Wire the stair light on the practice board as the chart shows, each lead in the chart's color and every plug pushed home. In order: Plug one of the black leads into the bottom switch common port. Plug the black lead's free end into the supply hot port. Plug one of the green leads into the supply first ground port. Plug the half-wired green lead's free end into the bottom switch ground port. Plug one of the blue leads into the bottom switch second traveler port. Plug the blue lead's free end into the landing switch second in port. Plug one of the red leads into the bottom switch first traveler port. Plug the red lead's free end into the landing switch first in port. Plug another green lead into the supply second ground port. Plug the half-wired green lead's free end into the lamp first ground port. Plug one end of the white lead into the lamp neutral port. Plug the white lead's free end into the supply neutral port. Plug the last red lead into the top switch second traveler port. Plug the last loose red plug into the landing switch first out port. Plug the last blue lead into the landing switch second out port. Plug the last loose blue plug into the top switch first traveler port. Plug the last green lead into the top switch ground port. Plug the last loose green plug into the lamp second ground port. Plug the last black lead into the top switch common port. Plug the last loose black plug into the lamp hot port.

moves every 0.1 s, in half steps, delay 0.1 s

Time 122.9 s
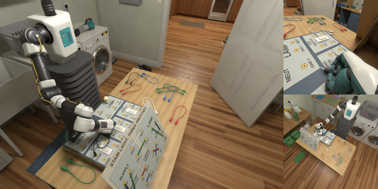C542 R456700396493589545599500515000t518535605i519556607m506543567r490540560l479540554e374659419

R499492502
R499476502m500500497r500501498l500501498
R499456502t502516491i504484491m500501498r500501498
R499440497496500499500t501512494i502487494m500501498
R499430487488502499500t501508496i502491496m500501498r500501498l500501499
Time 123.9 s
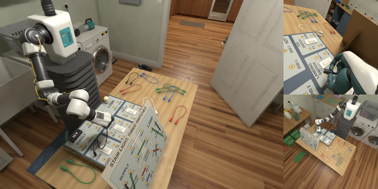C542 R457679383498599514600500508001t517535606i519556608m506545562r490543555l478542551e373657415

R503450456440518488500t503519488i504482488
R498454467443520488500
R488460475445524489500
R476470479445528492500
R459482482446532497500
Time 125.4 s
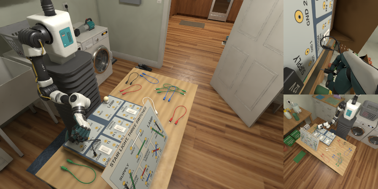C542 R424682357463547420591500458001t517535606i519556608m506545562r489543555l478542551e354674444

hold
Rm500500501
hold
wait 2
R502498501
R503498499
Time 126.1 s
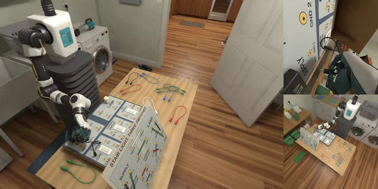C542 R424683358462547420591500458001t516535606i520556608m506545563r490543555l478543551e354674445

hold
hold
hold
R498514499491502482500
R498530496485502468500
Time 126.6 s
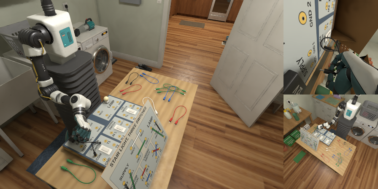C542 R424683357463547420590498457001t516535606i520556608m506545563r490543555l478543551e354674444

R498532499489500478500t502510495i500490495l501499500
R500518500496500492500t502509495i500491495
R501508503
hold
hold
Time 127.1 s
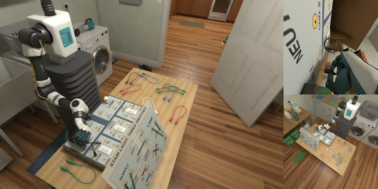C542 R424690357469547417589483457001t517534606i519556608m506545563r490543556l478542551e349674445

hold
R499498502
R497500501t501508496i502492496
R497502501
R499504502t501507496
R501504503i501493496
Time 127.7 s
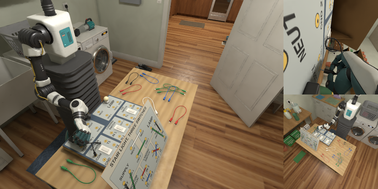C542 R423690356469547417589483457001t517534606i520556608m506545563r490543556l478542551e348674445

Rt501507497
R502500501
Ri500493497
Rt501507496i500493496
Rt501509495i500491495
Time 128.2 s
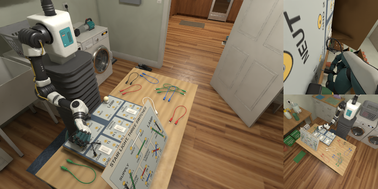C542 R424691356469547417589483457001t516534606i519556608m506545563r490543556l478542551e349674445

R501498503t501507496i501493496
R502498504504500498500t501506497
R503498507509500497500
R504500508511500495500
R504502508509500497500
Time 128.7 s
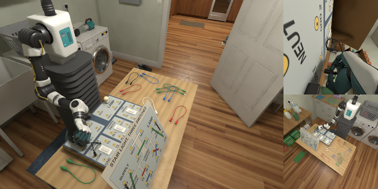C542 R424691357470551420589484456001t516534606i519556608m506545563r490544556l478542551e349674445

R504500505507500497500t501507496i501492496
Rt503509496i502491495
Rt503510495i502489494
Rt503512494i502488493
R502500501t504515492i503485491
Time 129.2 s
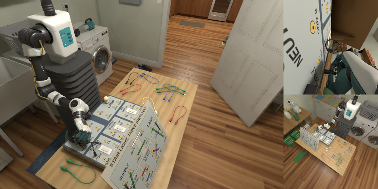C542 R424692358471555422588484456001t516534606i518556608m506545563r490543556l478542551e349674445

R503506502t504520488i504481487
R502510504t504521487i502480486
R501514503
R502514501
R502516501
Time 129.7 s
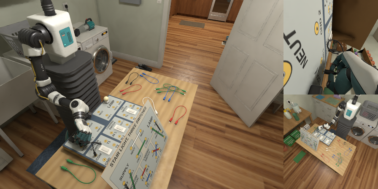C542 R424693358471554421588484456001t515535606i519556608m506545563r490544556l478542551e349675446

R500520500
R499524502
R497526501
R499520502
hold
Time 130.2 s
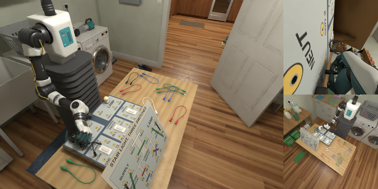C542 R425695358471554421588483456001t513535606i518557608m506545563r490544556l478542551e349675446

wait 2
R499508502
R499498502
R499496502
R499494502
R499494502
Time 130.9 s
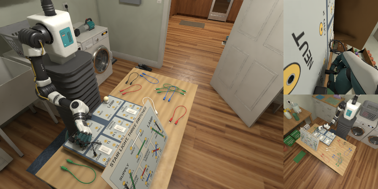C542 R425695358471555422588484456000t514535606i519556609m506545563r490544556l478542551e349675446

hold
hold
Rt505519489i504482487m500500501r500499501l500500501
Rt504510496i502492494m500499505r500498503
Rt504499500i500504498m500501507r500499505l501498505
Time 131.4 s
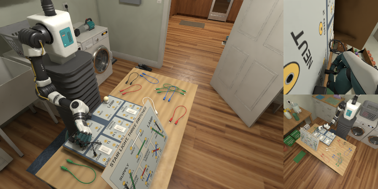C542 R424695358470555422588484456001t514535606i519556608m506545563r490543556l478542551e349675446

Rt503494502i499508499m500499509r500498506l501498508
Rt503493502i499509500m500499507r500499504
Rt501494501i498506501r500500502l500499504
Rt500499499i499502500r500500503
Ri500499500r500500504
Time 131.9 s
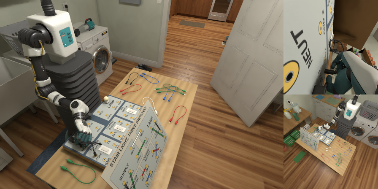C542 R424694358471555422588484456011t518528608i518566608m506544574r490541563l478539559e349675446

Rr500500504
Ri500499500r500499504
hold
hold
R503494507
R506488516
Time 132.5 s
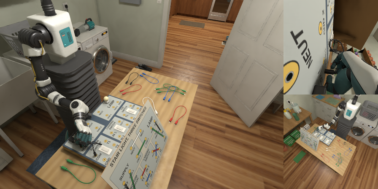C542 R424694358471555422588484456010t518529607i518565608m506544574r490539568l478539559e349675446

R510476524
R512462532r500500499
R512446532r500500498
R511432527
R509418516
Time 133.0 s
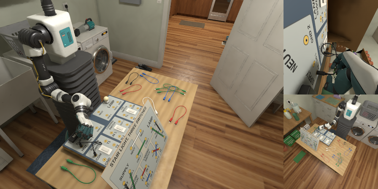C542 R427685365471555421588484456010t518529607i518565608m506544574r490540567l478539559e352676451

R507404505502500497500r500501499
R503398492508500496500
R499394480513498499500
R494406469520498506500
R485430461528498516500
